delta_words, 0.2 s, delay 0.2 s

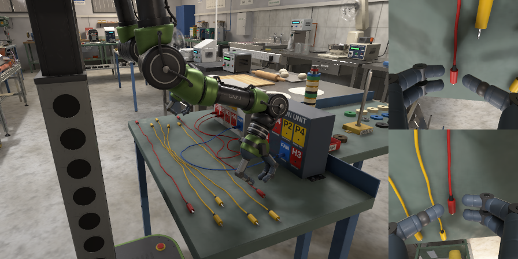R 186 450 679, 13 98 -14, 90 -5 43, 24, tips 0 -21 129, 12 20 130, -12 20 130. L -83 450 1326, -1 98 19, -94 5 -34, 23, tips 0 21 129, 12 -20 131, -12 -20 130. Base. Camera 1280, 0 37 93, 100 1 0

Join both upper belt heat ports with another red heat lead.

R down 2 near 1 cw 2 close 1t500499500i500501500 L left 1 down 2 away 1 ccw 2 open 1t500500500i500500500m500500500 B500500500
